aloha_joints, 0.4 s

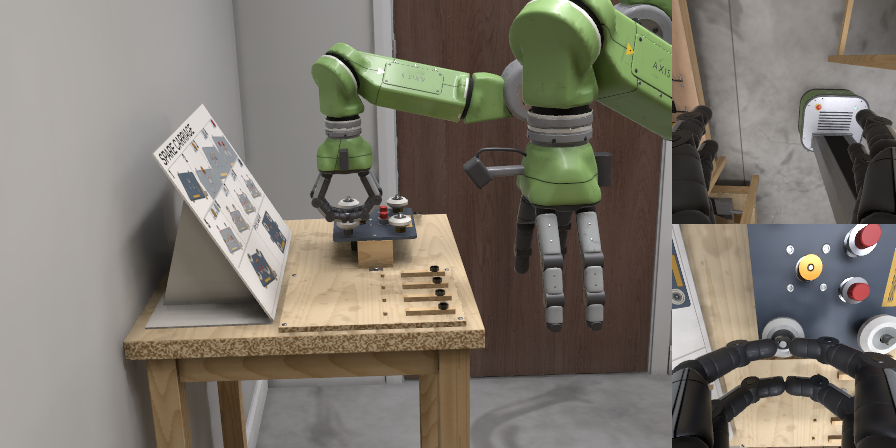R joints 3 18 33 52 132 131 -50, 593 -229 904, 0 0 -100, -100 2 0, 9, tips 18 -13 131, 18 12 131, -18 8 128, -18 -7 128. L joints 29 -37 92 62 72 -162 134, 385 364 1009, 0 0 -100, 0 -100 0, 126, tips 18 74 147, 18 -74 147, -18 -74 147, -18 74 147. Torso joints 767. Base. Camera 584 1164 1336, 2 -95 -30, -100 -1 -5
[0.500, -0.639, 1.603, 1.089, 1.261, -2.824, 2.331, 1.00, 0.018, 0.074, 0.147, 0.018, -0.074, 0.147, -0.018, -0.074, 0.147, -0.018, 0.074, 0.147, 0.060, 0.321, 0.584, 0.908, 2.310, 2.281, -0.871, 0.07, 0.018, -0.013, 0.131, 0.018, 0.012, 0.131, -0.018, 0.008, 0.128, -0.018, -0.007, 0.128, 0.767, 0.000, 0.000, 0.000]

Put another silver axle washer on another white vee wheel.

[0.500, -0.638, 1.602, 1.088, 1.261, -2.824, 2.331, 1.00, 0.018, 0.074, 0.147, 0.018, -0.074, 0.147, -0.018, -0.074, 0.147, -0.018, 0.074, 0.147, 0.060, 0.321, 0.569, 0.911, 2.323, 2.262, -0.859, 0.00, 0.018, -0.008, 0.128, 0.018, 0.006, 0.128, -0.018, 0.006, 0.127, -0.018, -0.005, 0.127, 0.767, 0.000, 0.000, 0.000]
